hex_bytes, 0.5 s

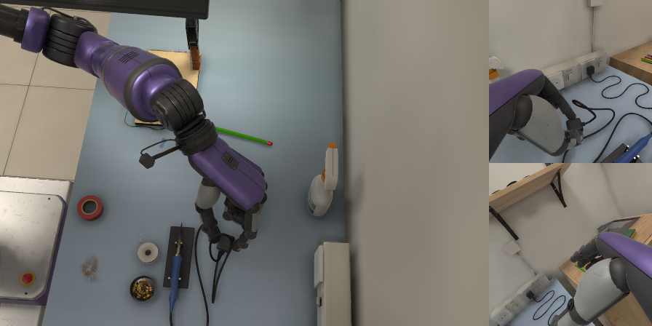R -286 980 -84, 78 36 51, 56 -7 -82, 168, tips 26 -19 216, 37 182 218, 7 183 219, -22 184 213, -49 181 180. L -22 1115 316, -12 87 -48, -95 5 31, 12, tips 26 -54 217, 28 -109 219, 11 -76 113, -17 -72 101, -38 -72 91. Camera 1196, 2 91 41, 100 -2 0

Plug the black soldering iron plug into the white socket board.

8008008008008008000008008008008008008008008008008008008008008008008CF74C6AA8B954CB1DFFF8137FA7FA8008008008017E87EB7F57D77DF800800800
